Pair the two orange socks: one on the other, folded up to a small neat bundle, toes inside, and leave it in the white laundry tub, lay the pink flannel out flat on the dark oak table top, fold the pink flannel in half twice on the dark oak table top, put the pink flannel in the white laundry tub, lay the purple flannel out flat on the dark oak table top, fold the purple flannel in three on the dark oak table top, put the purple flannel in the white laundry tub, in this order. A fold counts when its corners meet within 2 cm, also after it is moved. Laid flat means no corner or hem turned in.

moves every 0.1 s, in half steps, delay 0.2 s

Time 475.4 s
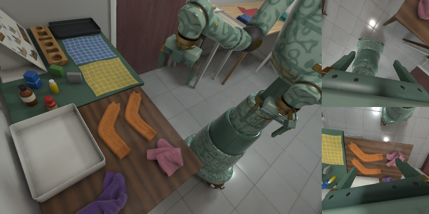C551 R529600370499600500583501444110e594566397 L624623340500600499417501556110e697570343

hold
Le500498488
Le500494472
L500498500e499492462
Le499494474
R502498501
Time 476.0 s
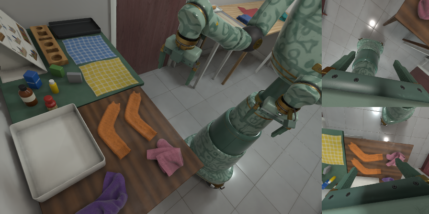C551 R529600370499600500583500444110e594566397 L624623340500600499417501556110e697569338

hold
hold
L502500501
hold
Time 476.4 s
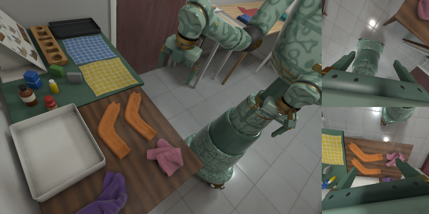C551 R530600371499600500583501444110e594566397 L624623340500600499417501556110e697569337

B502497498
B506489493
B510478487
B515468481
B519459476
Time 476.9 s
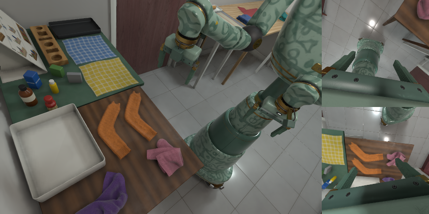C551 R527600373499600500582501443110e589566400 L621623341500600499418500557110e691569337

B523452471
B525446468
B527442466
B528440465
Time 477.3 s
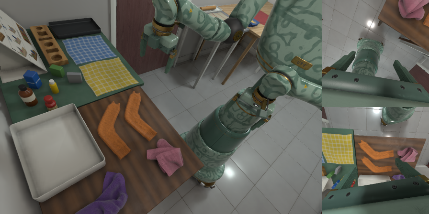C551 R505600387499600500578501437110e568566410 L596623349500600499422501563110e664569339

B528440464
B526442465
B525445467
B523450470
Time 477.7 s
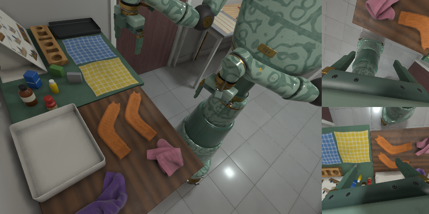C551 R476600410500600500571500429110e543566426 L563623362500600499430501571110e630569345

B520458475
B516466480
B512476485
B507486491
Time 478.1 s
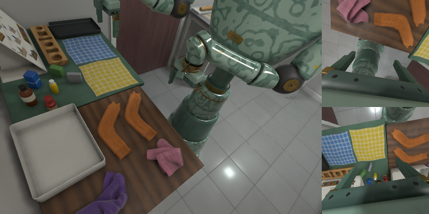C551 R456601430500600500564500423110e525566439 L539623375501600499436501577110e606569352

hold
hold
hold
hold
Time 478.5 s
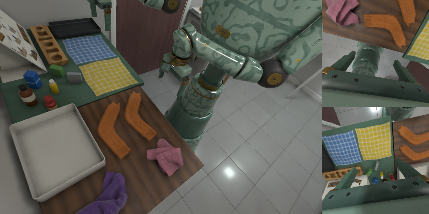C551 R452600436500600500563500422110e522566442 L533623379500600499438501578110e602569354

hold
hold
hold
hold
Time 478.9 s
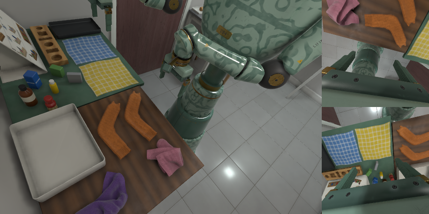C551 R452600436499600500563500422110e522566442 L533623379500600499437501578110e602569354

Re498502511
Re494504534
R502502501e492506553
R503502502500500500460e490504557 L500500500500500500460
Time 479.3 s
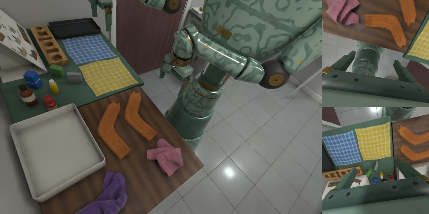C551 R452600435499600500563501422110e522566445 L533623378500600499437501578110e602569354

R509504493501504498460e496502535 L498500492500500500460
R514510480501510498460e505502499 L493498480500498500460
R521520457501522498464e520504463 L487498460500494500460
R532532435502534497500 L479500438500492500467
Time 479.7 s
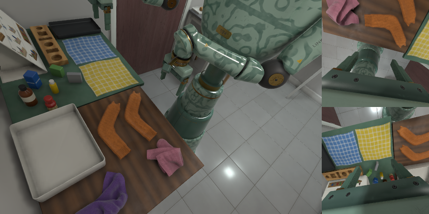C551 R453601435499600501561501421063e521567452 L533623377500600499437501578069e601568353

R541540420505542496500 L472500425502492501500
R544542414508544495500e540494421 L470498422502490501500
R547544414508546495500e531492440 L469498419499490502500
R547546414507546497500e527490451 L468498418499490502500
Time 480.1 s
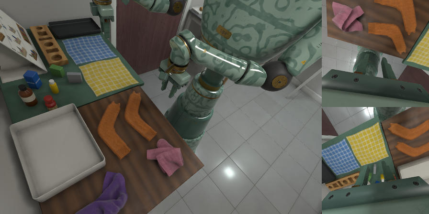C551 R460609420503600503538502408036e529567436 L528623364500600500433500574036e598566346

R546544415507546497500e518490466 L468498421500490500500
R544542419507544497500e505492480 L472498423500490500500
R536534435507536497500e497496489 L477498437499492502500
R525524459505524499500e498496492 L483498458
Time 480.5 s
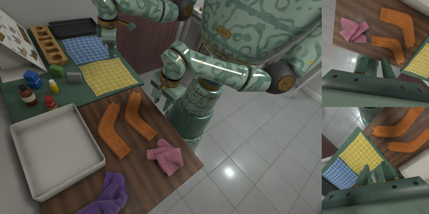C551 R470618401507600507506506400036e532565428 L522623346500600500427500569036e593561339

R514512480502514501500e501496494 L493500477500498500500
Re502498497
hold
hold
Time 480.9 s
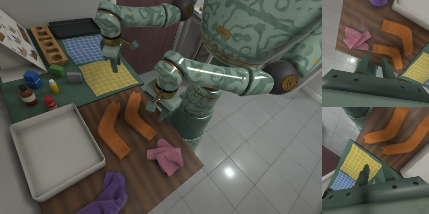C551 R475623393509599508490509401036e532564427 L519623338500600500425500566036e591559337

hold
R500498500 L500498500
Re499510502 Le502510497
Re499520502 Le503518495
Re498526503 Le503526495
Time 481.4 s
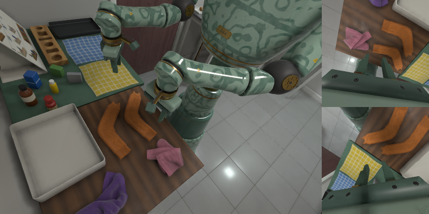C551 R475622393509599508490509401036e532565427 L519623338500600500425500566036e591559337

R501498498e496530502 Le503530495
Re495536504 Le503536495
Re492540505 Le500540496
Re490542506 Le500540496
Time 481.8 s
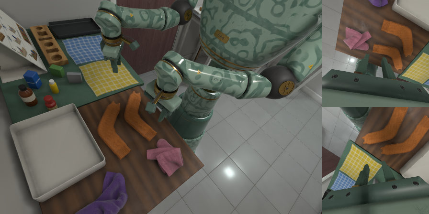C551 R475623393509599508490509401036e532572427 L519623338500600500425500566036e592566336

Re489540507 Le498538496
R501500498e486536508 Le498534496
Re485532510 Le497530498
Re486528508 Le497526498
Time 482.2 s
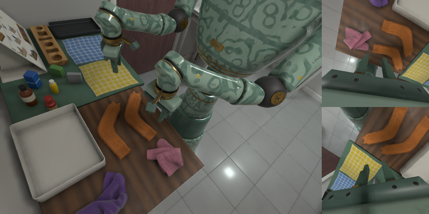C551 R475622393509599508490509401036e530580429 L519623338500600500425500566036e591574335

R500500500e489520507
Re492512505 L502500501
hold
hold
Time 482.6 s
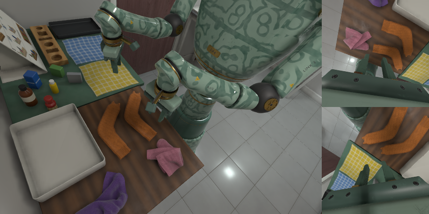C551 R474623393509599508490509401036e527585431 L518623338500600500425500566036e591578335

hold
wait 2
R500502504502496501500
R495504513505492503500 L500500500
R488506523512484507500
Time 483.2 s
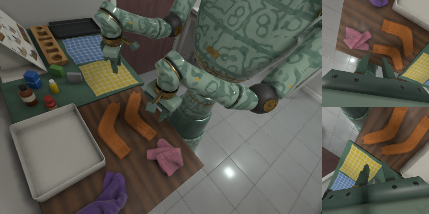C551 R475623393509599508490509401036e527585431 L519623338500600500425500566036e591578335

R482508534517478510500e505504508
R478508545524470514500e508506510
R472506555530462516500e510508515
R465500563538454518500e508510518
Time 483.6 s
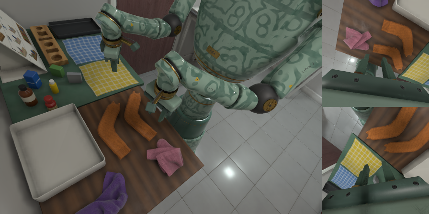C551 R471624399501598519503519402036e528586433 L519623338500600500425500566036e591578335

R459492569548446517500e508510521
R455482571556440515500e508510526
R452468569566436511500e509510528
R450454564577432508500e511512532
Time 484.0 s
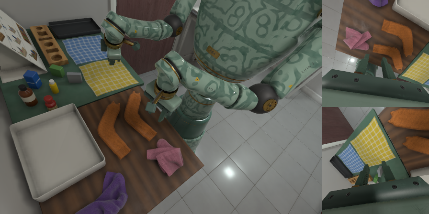C551 R463623413478587545532550419036e529588437 L519623338500600500425500566036e591578335

R451438555589428507500e513512536
R457422537600428504500e516512540
R466408515614432500500
R478398487626438500500
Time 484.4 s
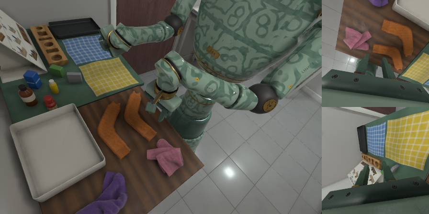C551 R453612425444549567554583485036e532590445 L519623338500600500425500566036e591578335

R491392460636446502500
R507390434646458505500
R522390413654474515500
R535396395659490527500
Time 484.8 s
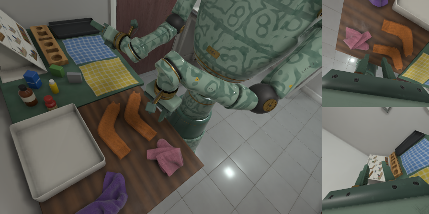C551 R449590420416487553541549577036e535592454 L519623338500600500425500566036e591578335

R545406385658506540500
R554422378656524555500e469492533
R562442376651538574500e458488531
R569466376644550595500e453484528
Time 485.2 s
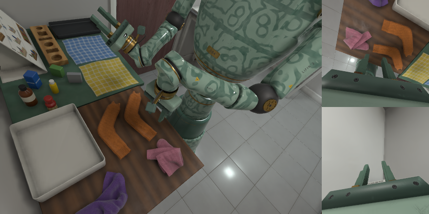C551 R457569397425434501542454578036e532592460 L519623338500600500425500566036e591578335

R575492382632558614500e448480525
R578518393618562633500e443476525
R569542411601560651500
R555562431581554660500
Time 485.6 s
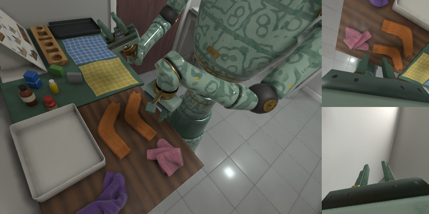C551 R472564371471423443594468495036e522588465 L519623338500600500425500566036e591578335

R548572447562540662500
R553570462540522659500
R568560475520496649500
R587554487508474635500e447466492
